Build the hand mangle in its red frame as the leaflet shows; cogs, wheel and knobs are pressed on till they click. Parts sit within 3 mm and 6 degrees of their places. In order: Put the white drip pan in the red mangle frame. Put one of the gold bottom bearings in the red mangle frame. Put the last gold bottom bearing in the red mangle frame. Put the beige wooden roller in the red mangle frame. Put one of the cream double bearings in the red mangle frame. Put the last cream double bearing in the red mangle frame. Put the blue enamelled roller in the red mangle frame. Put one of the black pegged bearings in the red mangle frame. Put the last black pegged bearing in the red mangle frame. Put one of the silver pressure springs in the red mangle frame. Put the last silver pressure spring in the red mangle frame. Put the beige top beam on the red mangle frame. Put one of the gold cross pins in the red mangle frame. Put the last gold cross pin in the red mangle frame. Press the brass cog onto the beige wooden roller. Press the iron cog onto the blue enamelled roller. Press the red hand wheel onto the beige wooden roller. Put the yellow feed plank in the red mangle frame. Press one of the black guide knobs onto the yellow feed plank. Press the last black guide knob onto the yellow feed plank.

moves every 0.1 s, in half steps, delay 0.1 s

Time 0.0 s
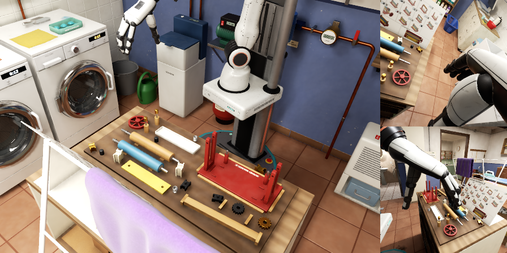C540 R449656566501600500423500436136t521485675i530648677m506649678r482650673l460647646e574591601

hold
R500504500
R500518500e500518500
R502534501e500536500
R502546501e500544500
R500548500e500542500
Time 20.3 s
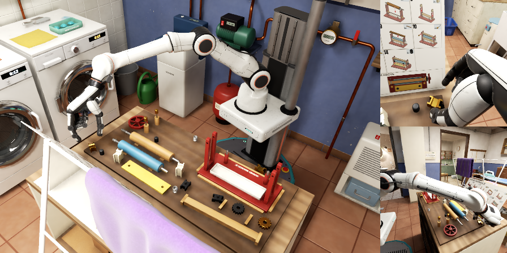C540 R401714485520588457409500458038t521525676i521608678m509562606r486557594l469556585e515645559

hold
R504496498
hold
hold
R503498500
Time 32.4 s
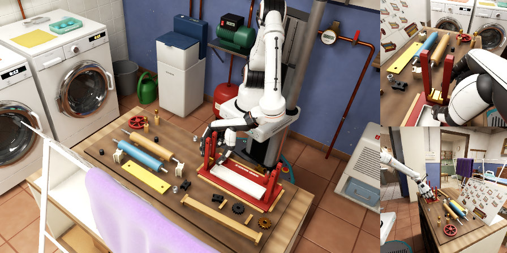C540 R523716458467586461422499563028t521532676i521601678m509562601r486557592l470556582e581612555

Rm500500503l500500502
Rm500500503l500499502
R503486508m500500503
R511464518
R519446527
R523436531
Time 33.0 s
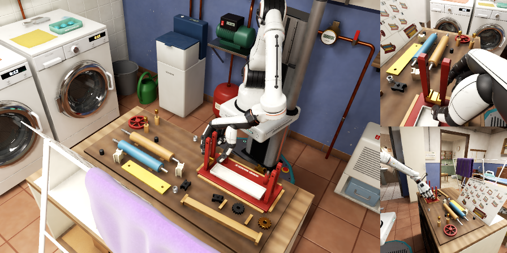C540 R524711460467586461422499563028t521532676i521601678m509562605r486557594l469555585e582611561

R529444522504500498500
R535456509507500495500
R552476492513502488500
R575490478521504481500
R591508468528506477500
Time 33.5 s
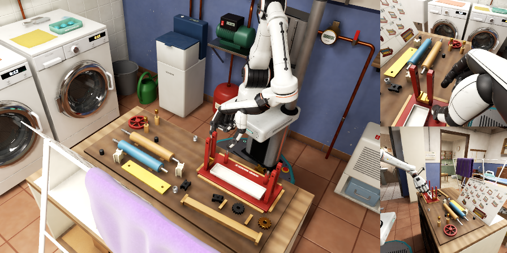C540 R536700463472591468423499563028t521532676i521601678m509562605r486557594l469555585e584611562

R601524463531506474500
R604536463529504472500
R595544466525504474500
R579542473522502477500
R560538480516502482500
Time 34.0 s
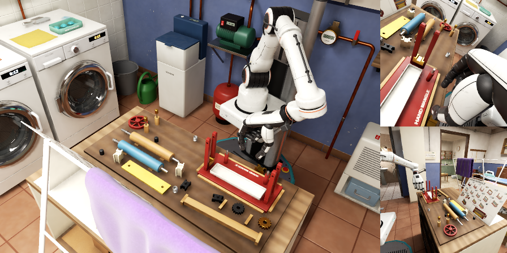C540 R563708455492599494426498567028t521532676i521601678m509562605r486557594l469555585e588619538

R537526487509502487500
R517512496
hold
hold
hold
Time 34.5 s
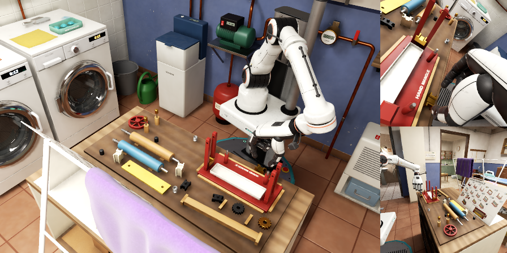C540 R570713453499600500427499568028t521532676i521601678m509562605r486557594l469555585e588622534

R499512502500498500500
R499524502
R499528502
R499526502498498499500
R499526502
